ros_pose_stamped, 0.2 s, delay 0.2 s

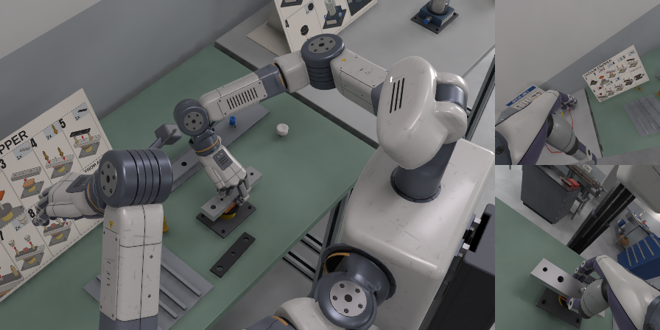R 455 -149 78, -2 -5 -100, -98 20 1, 34, tips 15 23 124, 23 71 125, 6 72 125, -10 42 56, -22 42 51. L 432 341 548, 0 0 -100, -100 0 0, 96, tips 15 12 123, 21 -106 124, 4 -106 125, -13 -107 122, -28 -104 102. Base. Camera -26 794 1435, 27 -58 -76, -87 -49 6
right_pose: {position: {x: 0.4550, y: -0.1486, z: 0.0783}, orientation: {x: 0.631, y: -0.775, z: 0.015, w: 0.024}}
right_gripper: {position: 0.0338}
right_thumb: {thumb_x: 0.0150, thumb_y: 0.0227, thumb_z: 0.1242}
right_index: {index_x: 0.0234, index_y: 0.0715, index_z: 0.1253}
right_middle: {middle_x: 0.0064, middle_y: 0.0716, middle_z: 0.1249}
right_ring: {ring_x: -0.0098, ring_y: 0.0425, ring_z: 0.0560}
right_little: {little_x: -0.0219, little_y: 0.0420, little_z: 0.0509}
left_pose: {position: {x: 0.4325, y: 0.3412, z: 0.5475}, orientation: {x: 0.707, y: -0.707, z: 0.000, w: 0.000}}
left_gripper: {position: 0.0960}
left_thumb: {thumb_x: 0.0150, thumb_y: 0.0120, thumb_z: 0.1231}
left_index: {index_x: 0.0211, index_y: -0.1057, index_z: 0.1242}
left_middle: {middle_x: 0.0040, middle_y: -0.1062, middle_z: 0.1253}
left_ring: {ring_x: -0.0125, ring_y: -0.1069, ring_z: 0.1215}
left_little: {little_x: -0.0281, little_y: -0.1044, little_z: 0.1022}
base: {forward: 0.0000, left: 0.0000, turn_left: 0.000}

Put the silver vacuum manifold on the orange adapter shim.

right_pose: {position: {x: 0.4548, y: -0.1485, z: 0.0784}, orientation: {x: 0.631, y: -0.775, z: 0.015, w: 0.024}}
right_gripper: {position: 0.0408}
right_thumb: {thumb_x: 0.0151, thumb_y: 0.0177, thumb_z: 0.1244}
right_index: {index_x: 0.0234, index_y: 0.0759, index_z: 0.1254}
right_middle: {middle_x: 0.0060, middle_y: 0.0760, middle_z: 0.1253}
right_ring: {ring_x: -0.0100, ring_y: 0.0420, ring_z: 0.0565}
right_little: {little_x: -0.0213, little_y: 0.0416, little_z: 0.0512}
left_pose: {position: {x: 0.4322, y: 0.3413, z: 0.5477}, orientation: {x: 0.707, y: -0.707, z: 0.000, w: 0.000}}
base: {forward: 0.0000, left: -0.0001, turn_left: 0.000}
